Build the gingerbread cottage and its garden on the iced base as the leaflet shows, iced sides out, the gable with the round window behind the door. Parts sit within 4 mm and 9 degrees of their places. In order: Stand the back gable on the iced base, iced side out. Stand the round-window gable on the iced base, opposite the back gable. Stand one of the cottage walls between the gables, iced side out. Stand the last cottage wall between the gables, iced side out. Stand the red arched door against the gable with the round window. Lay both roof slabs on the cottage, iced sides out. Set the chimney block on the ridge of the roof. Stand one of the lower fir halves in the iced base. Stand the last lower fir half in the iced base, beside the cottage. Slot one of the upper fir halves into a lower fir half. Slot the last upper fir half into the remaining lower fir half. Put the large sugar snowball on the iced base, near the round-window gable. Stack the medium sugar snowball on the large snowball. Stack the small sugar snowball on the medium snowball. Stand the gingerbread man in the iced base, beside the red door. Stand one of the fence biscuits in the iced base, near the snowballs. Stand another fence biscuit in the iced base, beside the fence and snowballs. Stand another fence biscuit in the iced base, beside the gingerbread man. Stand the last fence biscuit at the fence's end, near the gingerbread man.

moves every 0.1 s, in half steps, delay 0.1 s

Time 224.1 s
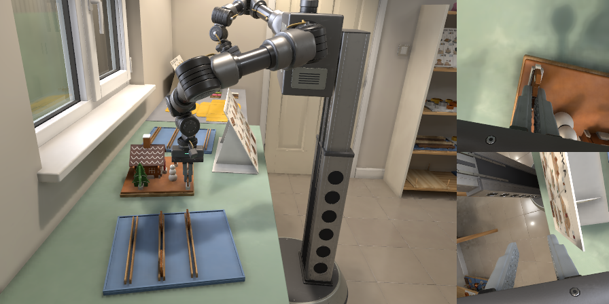C522 R516569675546584472413549504040e525487737 L469641538500600500400500490006e482539488

hold
L500496500
L500478500e496480500
L500456498
L498436480
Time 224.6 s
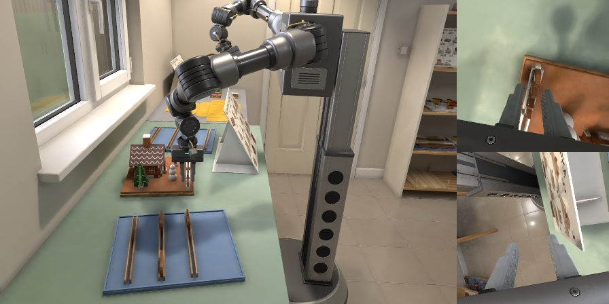C522 R516569675546584472413549504040e525487737 L469640538500600500400500490024e482538488

L499432456500498498500
L497446422
L496470394500498500500
L494486380500498500500e562474415
L494492378500498500500e563478423
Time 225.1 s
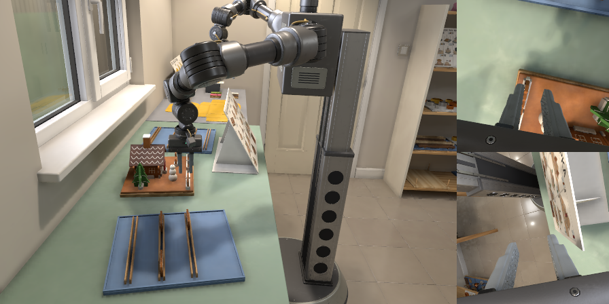C522 R516569675546584472413549504040e525487737 L468627524500600500401500489024e488528475

L494496380500498500500e561480433
L494498380500496500500e563490439
L494500380e557492449
L496504376498496500500
L494508376
